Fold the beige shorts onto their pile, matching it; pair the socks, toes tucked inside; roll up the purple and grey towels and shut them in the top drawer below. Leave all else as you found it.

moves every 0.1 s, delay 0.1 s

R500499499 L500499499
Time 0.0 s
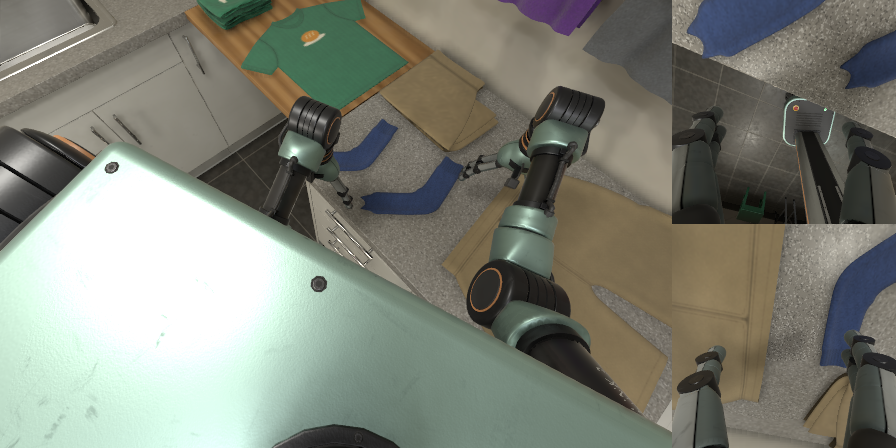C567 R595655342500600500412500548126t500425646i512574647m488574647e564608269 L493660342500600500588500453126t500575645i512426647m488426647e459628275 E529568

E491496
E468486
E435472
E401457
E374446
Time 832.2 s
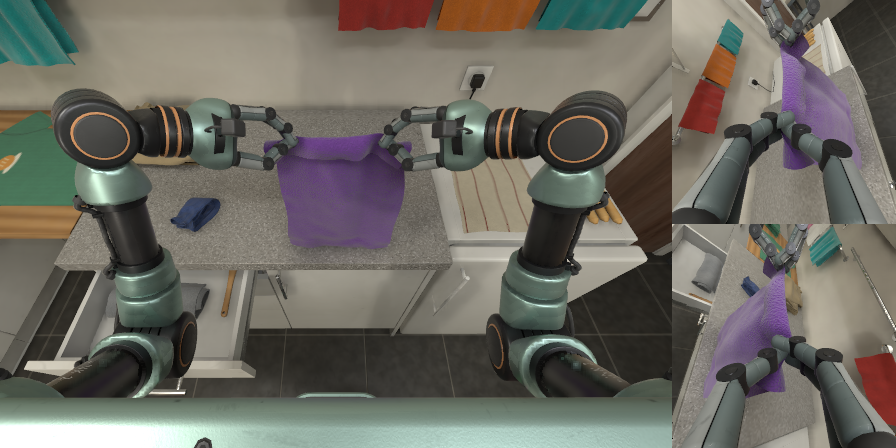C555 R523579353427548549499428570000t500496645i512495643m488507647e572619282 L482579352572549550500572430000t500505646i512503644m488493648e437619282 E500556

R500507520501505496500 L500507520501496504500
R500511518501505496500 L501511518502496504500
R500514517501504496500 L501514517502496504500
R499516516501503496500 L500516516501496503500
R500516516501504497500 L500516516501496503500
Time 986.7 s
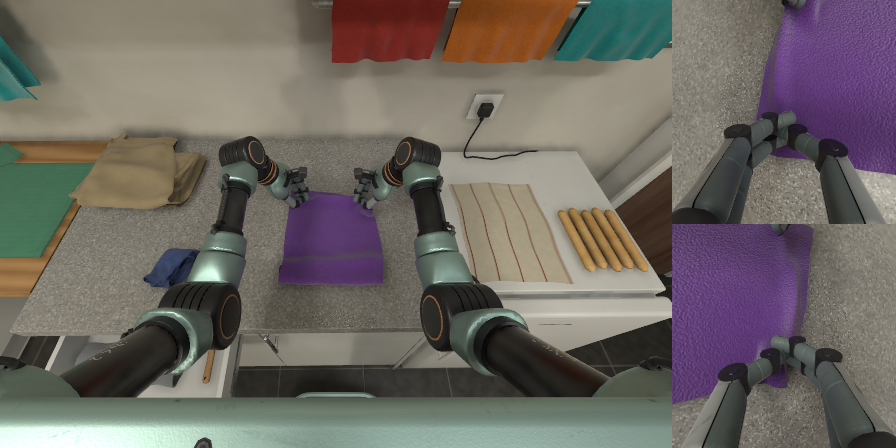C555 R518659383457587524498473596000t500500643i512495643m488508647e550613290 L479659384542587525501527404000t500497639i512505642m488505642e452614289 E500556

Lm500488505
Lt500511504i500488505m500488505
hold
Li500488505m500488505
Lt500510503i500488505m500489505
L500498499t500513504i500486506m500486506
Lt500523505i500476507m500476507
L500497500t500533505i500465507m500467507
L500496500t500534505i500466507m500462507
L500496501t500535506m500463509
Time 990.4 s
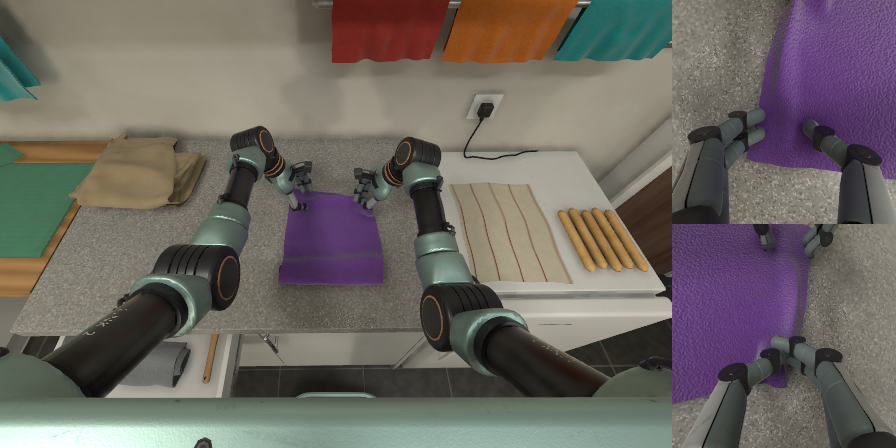C555 R518659383457587524498473596000t500500643i512495643m488508647e550613290 L480664388539591513501513401041t500529645i512471647m488471646e452603301 E500556

hold
L500502499501500500500t500497500i500505499m500504500
L500502498502500500500t500496500m500505500
L500502497503500501500i500506500
L500502496504500501500t500496500i500504500m500505500
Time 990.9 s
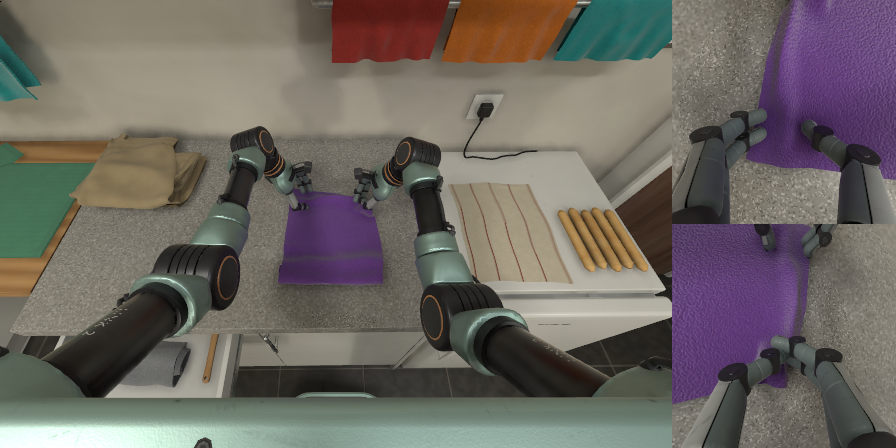C555 R518659383457587524498473596000t500500643i512495643m488508647e550613290 L480664388539591514501514401034t500526645i512475646m488475646e452605300 E500556

L500502497504500500500t500496500i500504500m500505500
L500502497504500500500i500505500m500505500
L499502498505500500500t500497501i500505500m500505500
L500502497506500500500t500497501i500505500m500505500
L500502497507500500500t500497501i500505500m500505500
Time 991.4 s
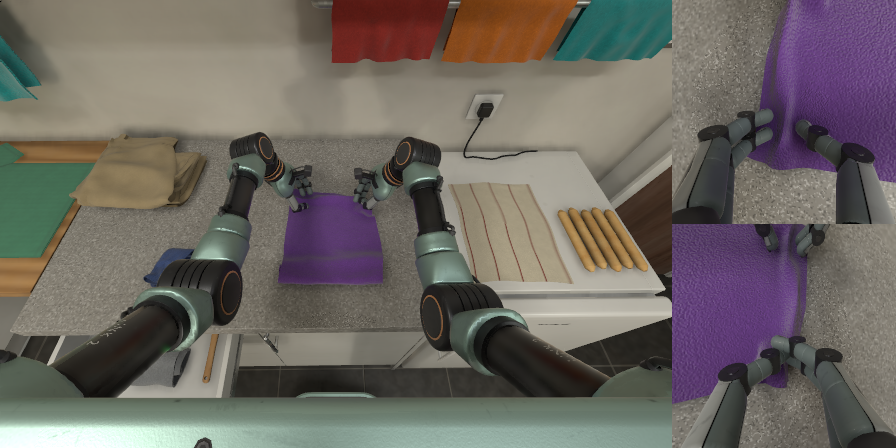C555 R518659383457587524498473596000t500500643i512495643m488508647e550613290 L480664387539590520501522402022t500520645i512482646m488481646e452609295 E500556

L500503496508500500500t500497501i500505500m500505500
L500503497509500500500t500497501i500505500m500505500
L500503497509500501500t500497501i500505500m500505500
L500502497506500501500t500497501i500505500m500505500
L500502498503500500500t500497501i500505500m500505500
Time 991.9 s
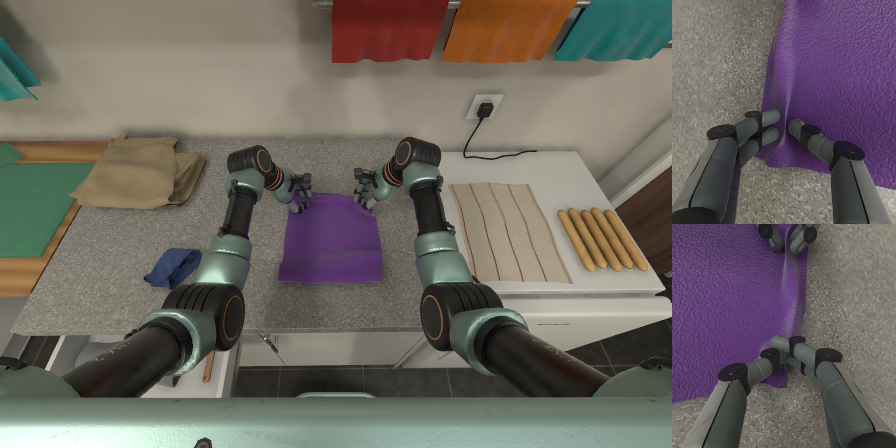C555 R518659384457587524498473596000t500500643i512495643m488508647e550613290 L480664386538586533501535406006t500512644i512489647m488488647e453615287 E500556

L500502499502500500500t500497501i500505500m500505500
Lt500497501i500505500m500506500
Lt500496500i500506499m500507499
Lt500495500i500506499m500508499
Lt500499499i500507499m500504498
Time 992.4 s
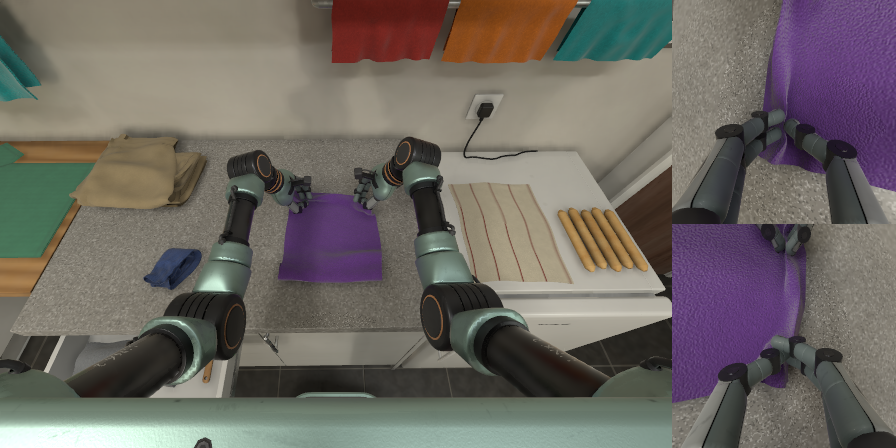C555 R518659384457587524498473596000t500500643i512495643m488508647e550613290 L480664386538586535501537407000t500509646i512493648m488491649e454616286 E500556

L501502499500500500500t500487494i500511495m500513494
Lt500476486i500520489m500523488
R500498499502500500500 L500499498t500468479i500526484m500529484
R500496497504500500500 L500496497t500469480
R500495495506500500500 L500492496i500524486
R500494494506500500500 L501488496
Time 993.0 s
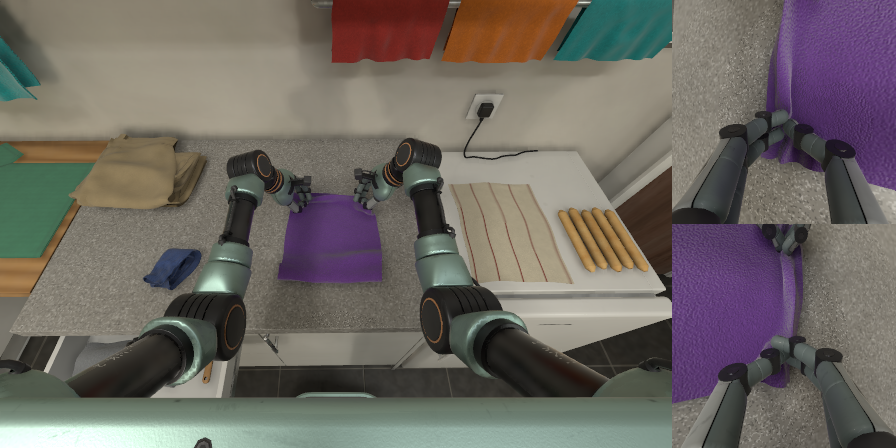C555 R518658383457586527498469595000t500500643i512495643m488508647e549615286 L480663386538586535501537407000t500507645i512497646m488494647e454616285 E500556

R500494493506499502500 L500487495503500499500i500520488m500525486
R500494493507498503500 L500487494505501498500
R501494492507498504500 L499488493506501497500
R501494491507498504500 L499488493506502497500
R501494490506499504500 L499490492506502497500
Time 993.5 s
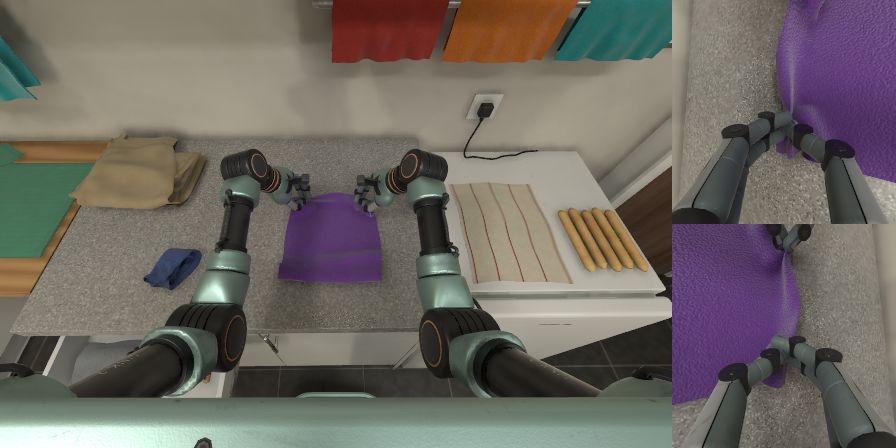C555 R518655380453580536498458591000t500500643i512495643m488508647e550620279 L480657384541582540501543410000t500507645i512500645m488495647e453619280 E500556

R500495489506499503500 L499490491507502497500
R501496488507498503500 L499492490507501497500
R500498486508498503500 L499495488507501497500
R501499486508498503500 L500497487507501498500
R500500486508498503500 L500499487507501499500
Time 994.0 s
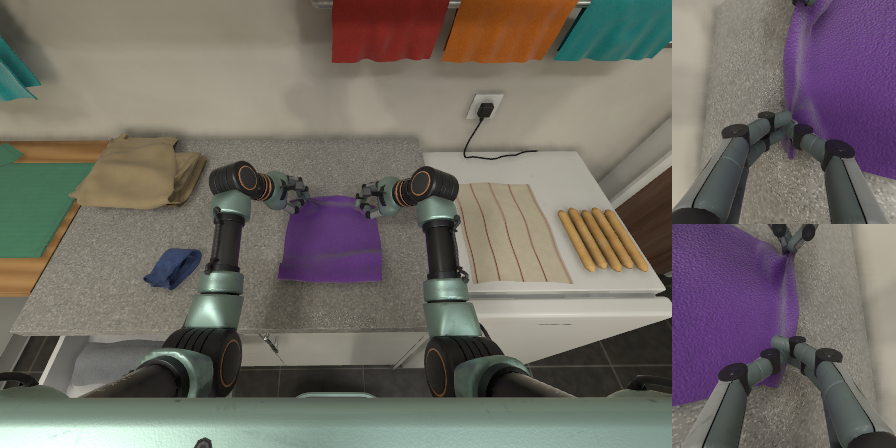C555 R518653374447573544498447585000t500500643i512495643m488508647e551625269 L479654379546574548501554416000t500507645i512500645m488495647e452624271 E500556

R501501487507499503500 L500501487507501499500
R500502486507499502500 L500502487507501499500
R500502487507499501500 L500502487507501499500
R500502486507499501500 L500502487507501499500
R500502487507500501500 L500502487507501499500
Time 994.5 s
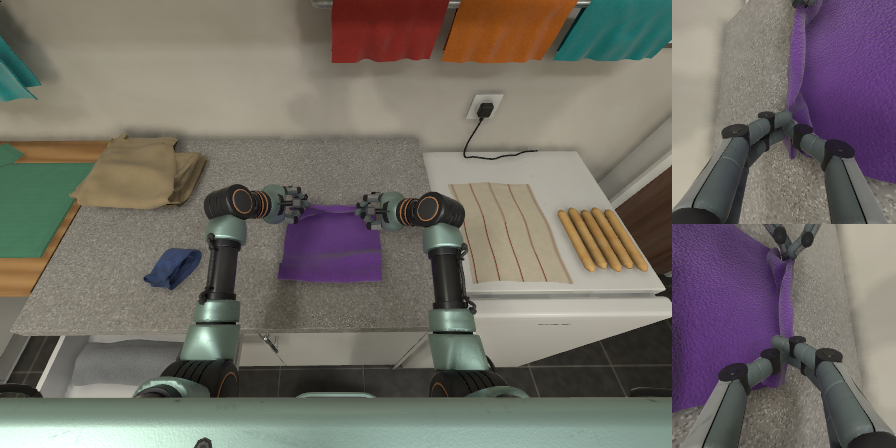C555 R519654368444564552498436577000t500500643i512495643m488508647e552628258 L480654373548567556501564423000t500507645i512500645m488495647e452627260 E500556

R500503487507500501500 L500503487507501499500
R500504487506500501500 L500505488506500499500
R500505488505500500500 L499505489505500499500
R500507489504500500500 L500507489504501500500
R500508490504500500500 L500507490504501500500
